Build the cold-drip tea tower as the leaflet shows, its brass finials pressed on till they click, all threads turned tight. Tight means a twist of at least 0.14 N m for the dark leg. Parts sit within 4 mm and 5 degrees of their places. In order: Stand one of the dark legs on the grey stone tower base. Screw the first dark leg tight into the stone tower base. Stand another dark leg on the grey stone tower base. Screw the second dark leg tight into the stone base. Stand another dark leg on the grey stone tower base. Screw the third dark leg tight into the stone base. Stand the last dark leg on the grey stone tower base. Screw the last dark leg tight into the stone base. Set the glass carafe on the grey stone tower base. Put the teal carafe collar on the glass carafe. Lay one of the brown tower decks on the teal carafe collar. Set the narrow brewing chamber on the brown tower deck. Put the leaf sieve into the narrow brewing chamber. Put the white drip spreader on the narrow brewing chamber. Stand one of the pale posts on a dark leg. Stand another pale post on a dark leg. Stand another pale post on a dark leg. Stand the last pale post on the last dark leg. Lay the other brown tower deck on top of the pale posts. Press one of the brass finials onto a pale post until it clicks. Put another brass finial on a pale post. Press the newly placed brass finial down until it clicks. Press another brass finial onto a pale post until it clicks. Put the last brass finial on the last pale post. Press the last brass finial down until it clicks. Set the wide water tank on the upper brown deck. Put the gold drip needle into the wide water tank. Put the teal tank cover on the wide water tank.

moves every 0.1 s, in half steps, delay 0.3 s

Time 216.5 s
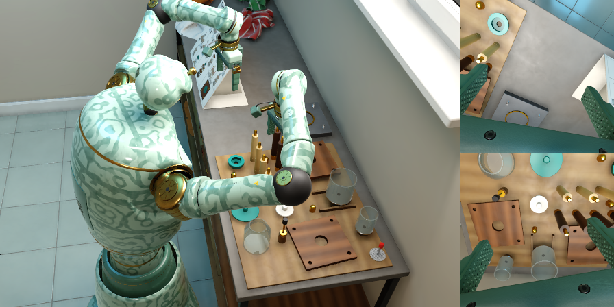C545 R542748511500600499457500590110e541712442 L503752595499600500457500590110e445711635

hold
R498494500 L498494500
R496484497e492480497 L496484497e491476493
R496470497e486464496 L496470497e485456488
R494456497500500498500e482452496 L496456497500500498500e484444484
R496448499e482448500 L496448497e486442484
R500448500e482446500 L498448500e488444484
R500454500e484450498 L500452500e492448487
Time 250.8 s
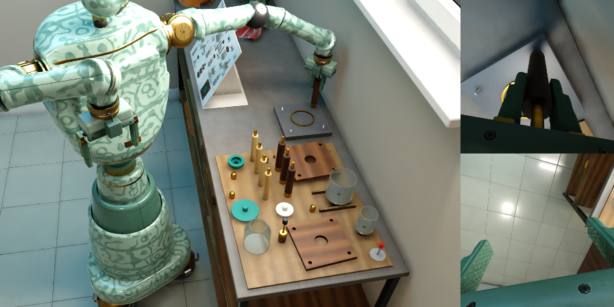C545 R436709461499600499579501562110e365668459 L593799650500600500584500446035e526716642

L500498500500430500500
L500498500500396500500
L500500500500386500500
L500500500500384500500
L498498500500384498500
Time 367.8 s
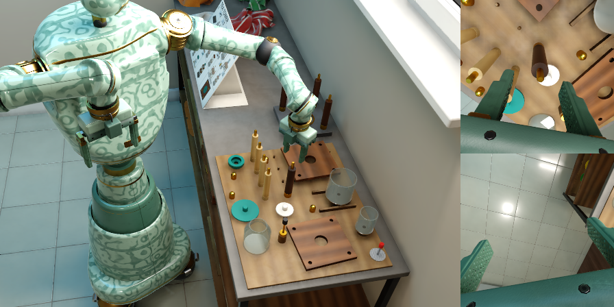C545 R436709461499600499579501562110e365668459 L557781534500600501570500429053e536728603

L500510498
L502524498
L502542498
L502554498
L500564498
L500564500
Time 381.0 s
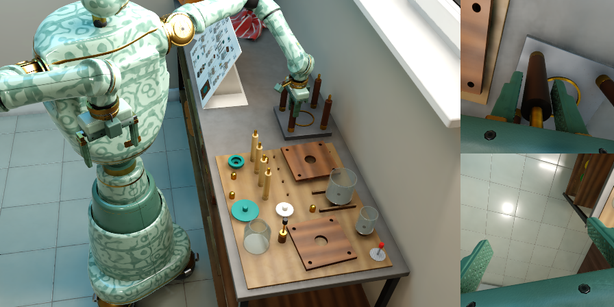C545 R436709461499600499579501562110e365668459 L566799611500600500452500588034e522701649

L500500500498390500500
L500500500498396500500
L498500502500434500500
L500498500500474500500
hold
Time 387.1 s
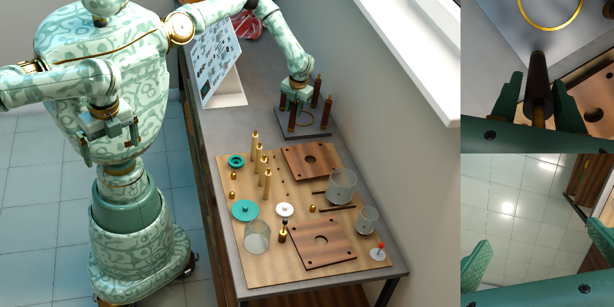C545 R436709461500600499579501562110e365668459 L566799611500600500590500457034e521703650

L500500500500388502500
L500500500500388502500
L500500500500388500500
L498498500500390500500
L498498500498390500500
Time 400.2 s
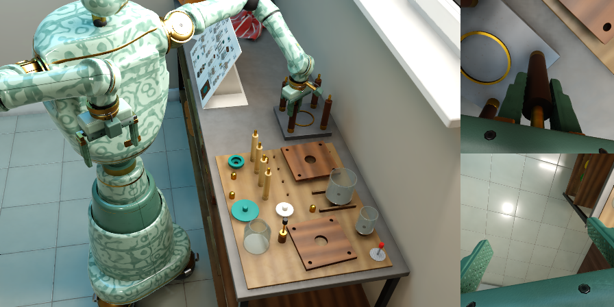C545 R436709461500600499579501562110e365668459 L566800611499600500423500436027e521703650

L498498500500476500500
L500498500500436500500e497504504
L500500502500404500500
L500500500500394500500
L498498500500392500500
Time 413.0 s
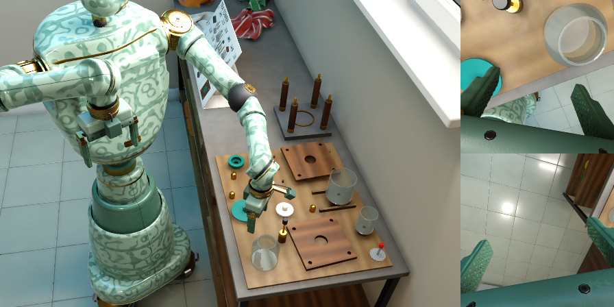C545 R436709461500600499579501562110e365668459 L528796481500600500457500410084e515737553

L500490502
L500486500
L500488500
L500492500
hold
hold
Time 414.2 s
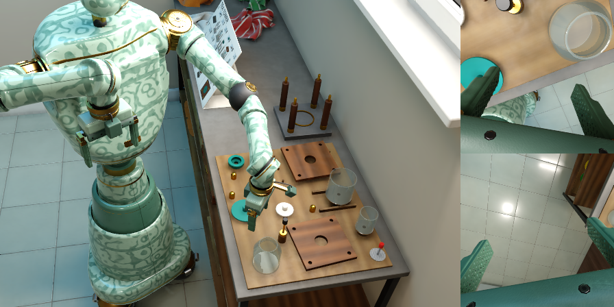C545 R436709461500600499578501562110e365668458 L528794482500600500457500410084e516736553

B514491521
B517489526
B520488529
B522487532
B523486535
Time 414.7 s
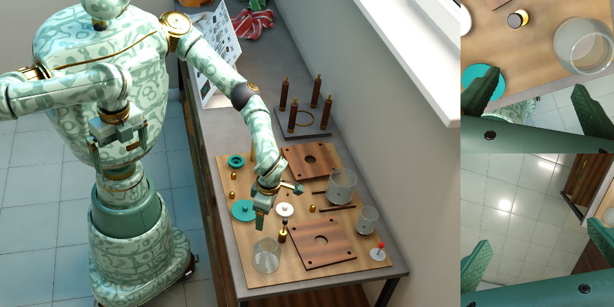C545 R444709456500600499574501567110e374668448 L535794483500600500463500407084e518736553

B524485537
B526485538
B527484539
B527484540
B527484540
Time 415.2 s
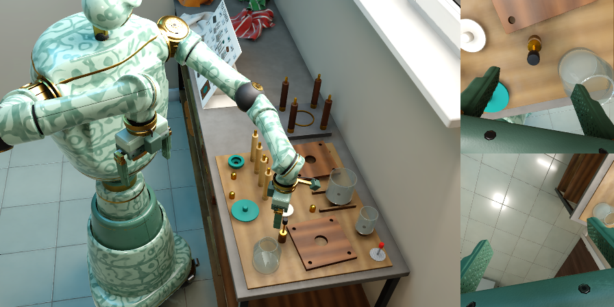C545 R461709448500600499565501576110e392668431 L547794486500600500475500403084e522736553

L498498502 B527484540
B526484539
B524485537
B523486535
B522487533
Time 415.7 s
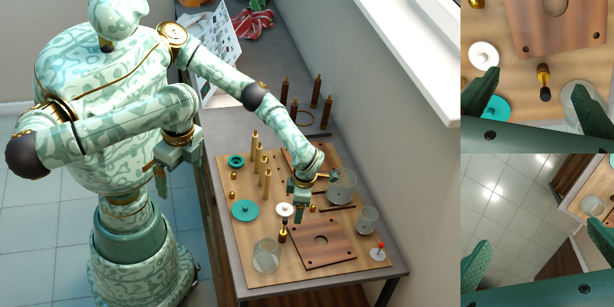C545 R481709441500600499554501584110e415668415 L561794491500600500489500401084e526736554

L499498502 B520488530
B517489526
B515491522
B512492518
B509494514
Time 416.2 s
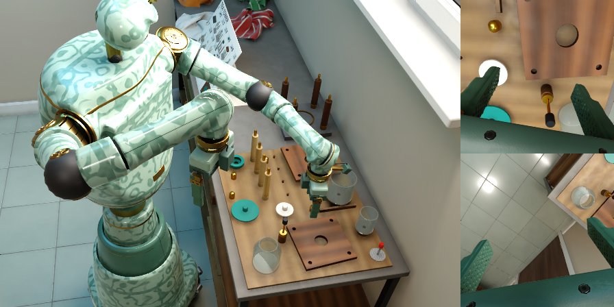C545 R498709437500600499544501590110e434668405 L571794496500600500501500400084e529736555

B506496509
B503498504
hold
hold
L491498495500502500500
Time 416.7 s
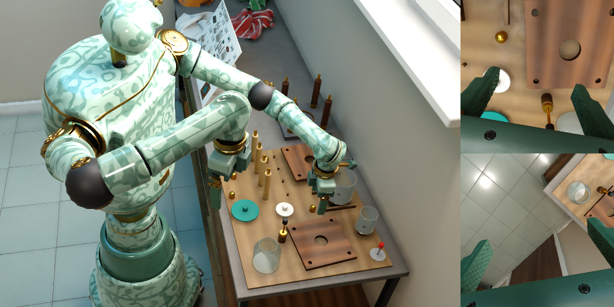C545 R504709437500600499540501592110e442668401 L575794499500600500505500400084e530736556

L482498485500506500500
L465498469500512500500
L449498455500518500500
L434498443500524500500
L426496435500526500500
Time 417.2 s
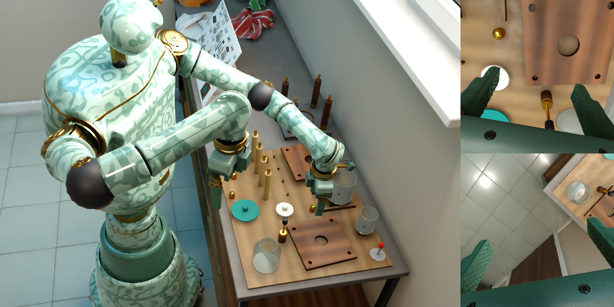C545 R504709437500600499540501592110e442668401 L571793496500600500501500400084e530737555

L421496431500526500500
L421498431500526500500
L421500431500528500500
L423502432500528500500
L431508439500524500500
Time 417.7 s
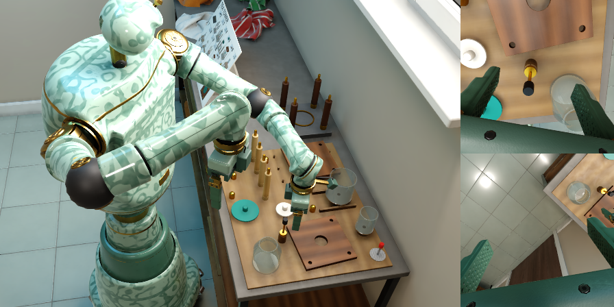C545 R504709437500600499540501592110e442668401 L553793479500600500479500402084e526739547

L442512450500520500500
L460512465500514500500
L474508477500510500500
L487502489
hold
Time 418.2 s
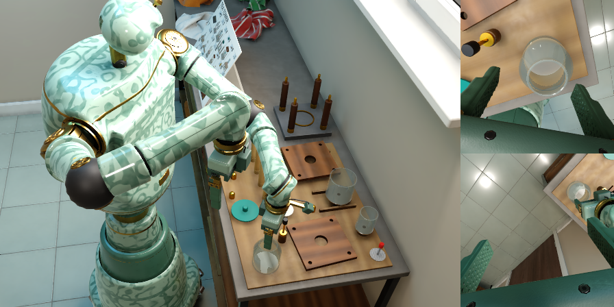C545 R504709437500600499540501592110e442668401 L537795465501600500459501409084e520741536

hold
hold
L501510503
L503522503
L503534503
L502536501499500502500
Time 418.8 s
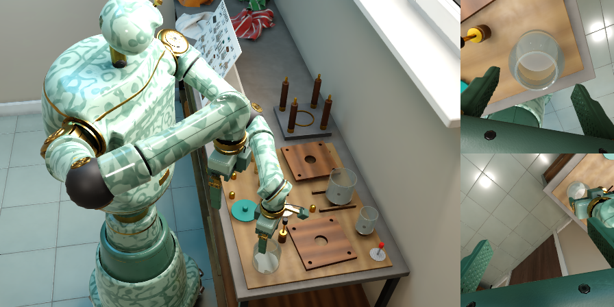C545 R504709437500600499540501592110e442668401 L535796464501600500458500409084e519741534

L500532500
L500524500
hold
L499504502
hold
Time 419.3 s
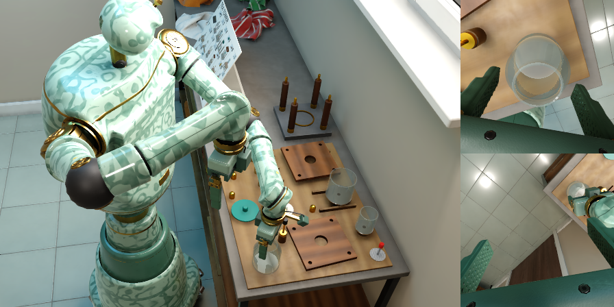C545 R504709437500600499540501592110e442668401 L536805464500600500458500409084e517744533

L499500502500500500460
L500498500
hold
hold
hold
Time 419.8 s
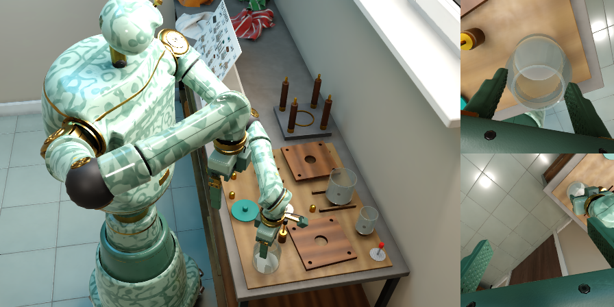C545 R504709437500600499540501592110e442668401 L536805464500600500458500409054e517744534

hold
L499490502
L499472502
L502438507500498500500
L501412513500496500500
L504394523500494500500
L507388533500492500500
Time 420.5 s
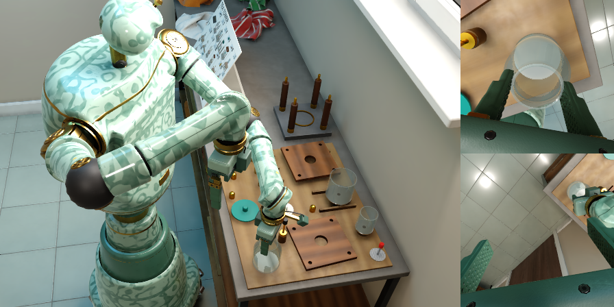C545 R504709437500600499540501592110e442668401 L536802464500600500458500409054e518744534

L509386538500492500500
L510388540500490500500
L513398554502486501500
L517414573502482501500
L522436592501478503500
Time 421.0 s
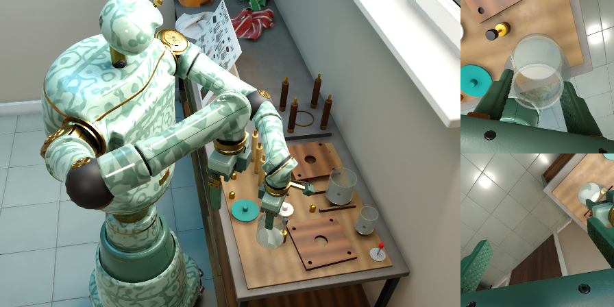C545 R504709437500600499540501592110e442668401 L538774472500600499463500407054e529729544

L526456606499476502500
L527466613500474500500
L529468614502472501500
L527470613501472503500
L527472613501472503500
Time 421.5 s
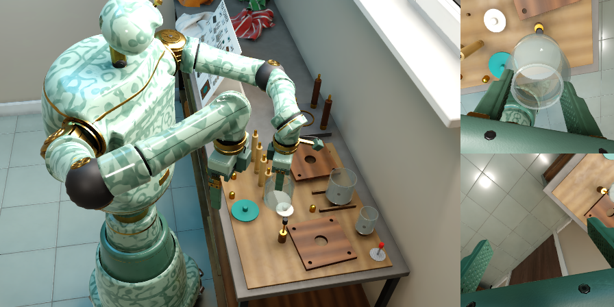C545 R504709437500600499540501592110e442668401 L543757493500600499481499402054e536717567

L529478614502472501500
L529482614500472500500
L528484616500472500500
L528486616500472500500
L528486616502472501500
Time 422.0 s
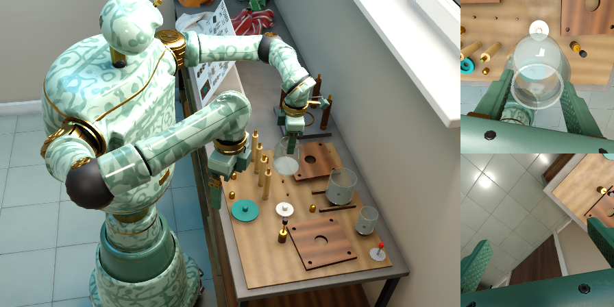C545 R504709437500600499540501592110e442668401 L551751522500600500505500400054e534711593

L528486616502472501500
L528486616500472500500
L528486616500472500500
L526488615500472500500
L527488613500474500500
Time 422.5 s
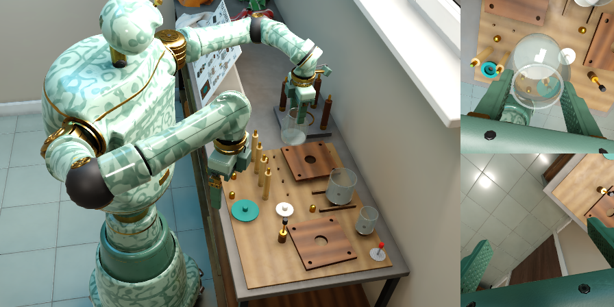C545 R504709437500600499540501592110e442668401 L559747552500600500530500405054e523709615

L527488613502472501500
L529486614502472501500
L527488613500472500500
L527490613501472498500
L526494615501472498500
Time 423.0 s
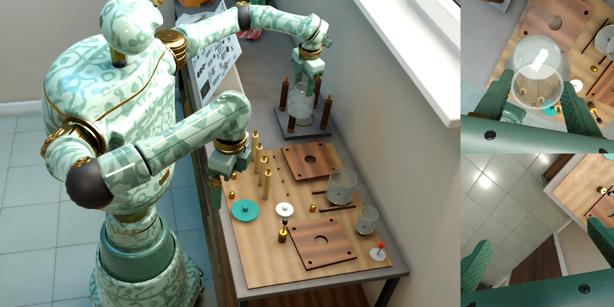C545 R504709437500600499540501592110e442668401 L566745581499600499553500415054e512708628

L529498614500474500500
L529514610502474501500
L526536600503474499500
L519566578503480499500
L513590556501486498500
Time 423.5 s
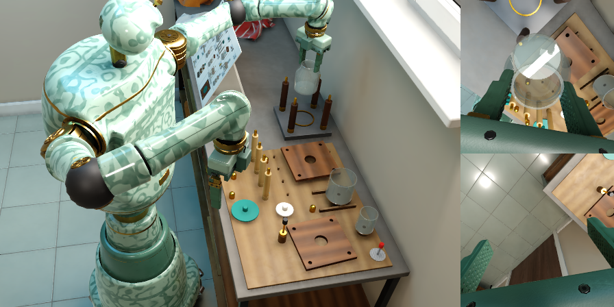C545 R504709437500600499540501592110e442668401 L574743611499600498572499430054e507707632

L509608538501492498500
L507612526501494498500
L505614519502496501500
L505614515502496501500
L503610510
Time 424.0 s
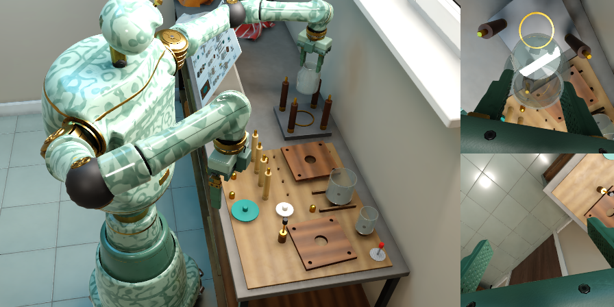C545 R504709437500600499540501592110e442668401 L578765627500600499581499441054e506712633

L500600504501498498500
L499572502
L498544499
L500520496
hold
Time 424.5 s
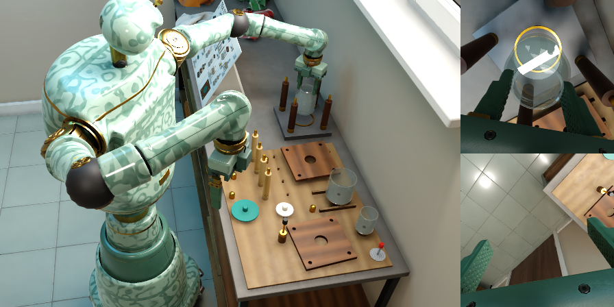C545 R504709437500600499540501592110e442668401 L579792631500600499583500444054e509720630

hold
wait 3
L500500500
L500504500
L501506498
L499506497
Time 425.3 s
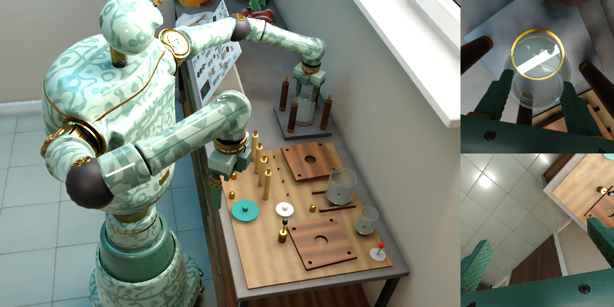C545 R504709437500600499540501592110e442668401 L579796631500600500583500444054e510721629

L499506497502502501500
L498508499
L498510499500500500500
L500510500
L500508500
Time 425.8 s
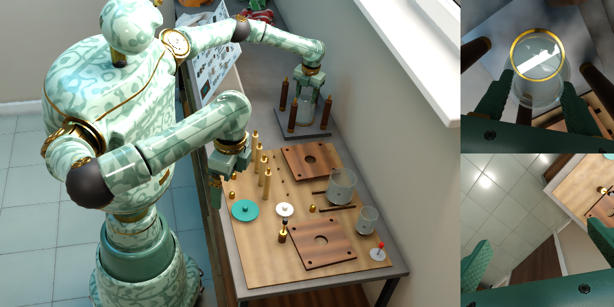C545 R504709437500600499540501592110e442668401 L579798630500600500582501443054e510722628

L500506500
L498498499
hold
hold
hold
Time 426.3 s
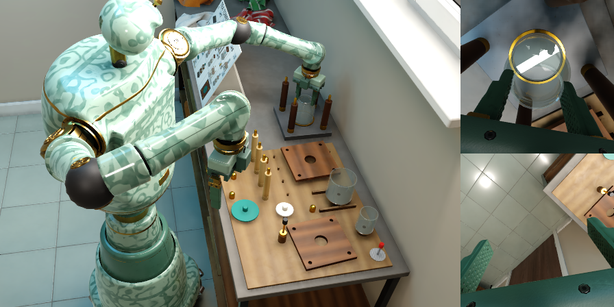C545 R504709437500600499540501592110e442668401 L579800630500600500583500444054e511723627

hold
hold
L499498502500500500520
hold
hold
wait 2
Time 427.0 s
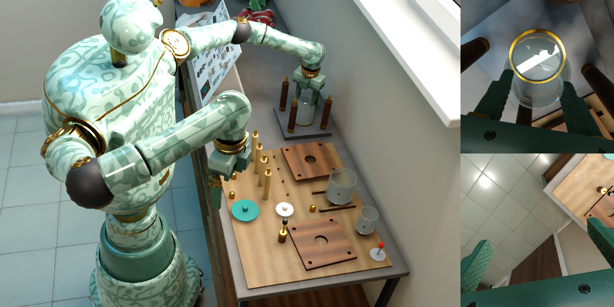C545 R504709437500600499540501592110e442668401 L579800631500600500583500444071e511723628

hold
L498488499
L498472499
L500444500
L500422500
L497410501
L498414499
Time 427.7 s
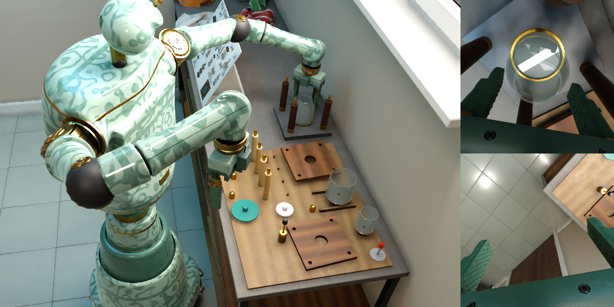C545 R504709437500600499540501592110e442668401 L579794630500600500583500444074e509720629

L498434499
L500458500
L500482500
L500494500
hold
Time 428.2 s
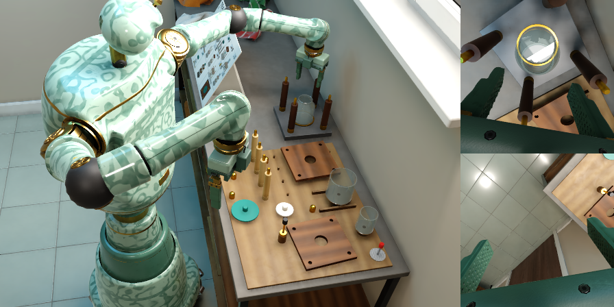C545 R504709437500600499540501592110e442668401 L579776631500600500583500444074e507715632

hold
hold
hold
L499500497
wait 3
B499501500
B497505500
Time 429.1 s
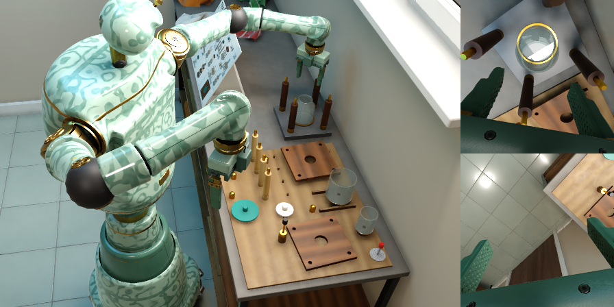C545 R504709437500600499540501592110e442668401 L579775630500600500583500444074e507715632

B493510500
B489515500
B486520500
B482524499
B479528499
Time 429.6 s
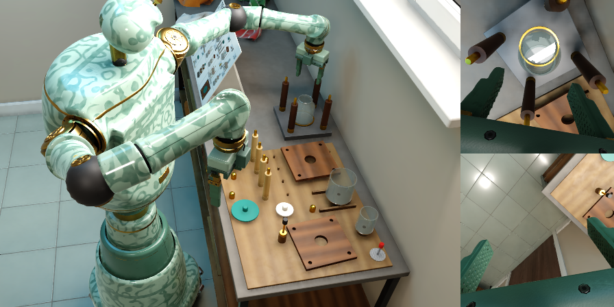C545 R503709441500600499540501592110e441668405 L578775634500600500583501444074e506715636

B477532499
B476534500
B475536500
B474536499
B474536499
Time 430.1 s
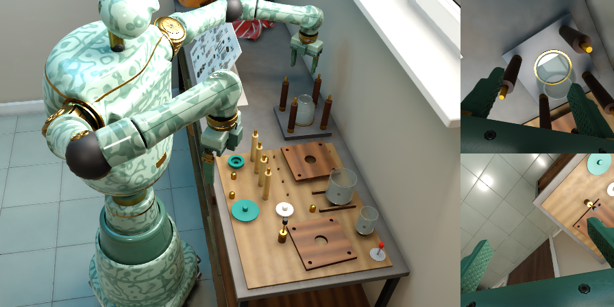C545 R499709459500600499540501592110e437668423 L575775652500600500582500443074e503715654

B474535500
B475534500
B477532499
B480529499
B483524500
